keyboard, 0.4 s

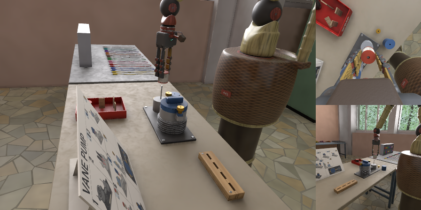R 49 309 1015, -1 100 1, 63 0 78, 45. Base. Camera 515, 3 43 90, 100 -7 0

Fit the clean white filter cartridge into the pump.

> s6 q1 x4
